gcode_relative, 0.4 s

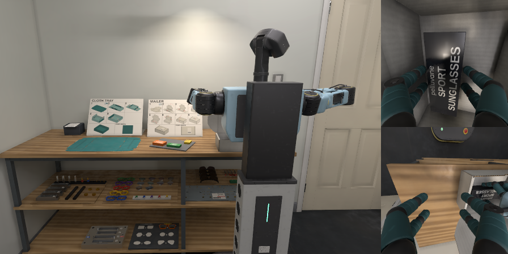R 432 -220 150, 17 18 -97, -3 98 17, 60, tips 18 -38 131, 19 38 131, -19 38 131, -19 -38 131. L 495 -9 35, 21 0 -98, -98 1 -21, 67, tips 18 42 131, 19 -41 131, -19 -41 131, -19 41 131. Base. Camera -988 344 514, 97 -4 -25, -4 -100 1

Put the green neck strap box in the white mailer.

T1 G91 G1 X0.0 Y0.0 Z0.0 A0.0 B0.0 C0.0 S60.4
T2 G91 G1 X-1.4 Y25.5 Z60.1 A0.0 B0.8 C-1.0 S67.3
